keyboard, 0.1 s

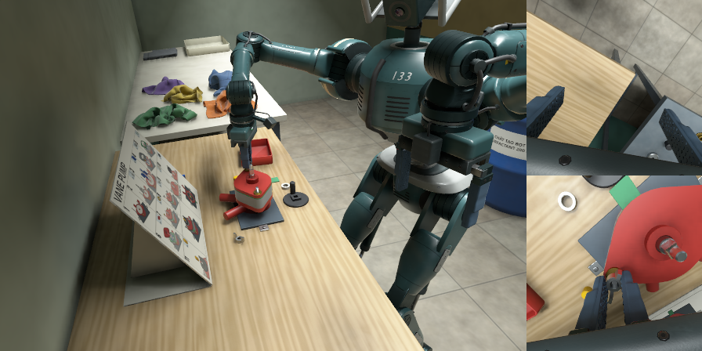R -86 510 983, 0 100 1, -23 1 -97, 17. L 232 335 483, 0 100 0, 50 0 -86, 110. Base. Camera 624, -4 49 87, 100 8 0

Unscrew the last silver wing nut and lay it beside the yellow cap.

R> r11 w3 x8
